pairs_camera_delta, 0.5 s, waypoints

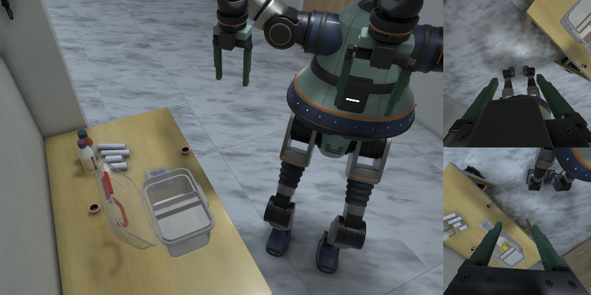R 27 -177 858, 2 70 71, 91 28 -31, 62. L 268 -82 640, 0 72 69, -94 -24 25, 80. Camera 784, 0 -72 -69

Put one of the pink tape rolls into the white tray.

R: position x=-48 y=+44 z=+64 rotation rx=+6.0 ry=+16.1 rz=+9.7 grip=-10 | L: position x=+0 y=+0 z=+0
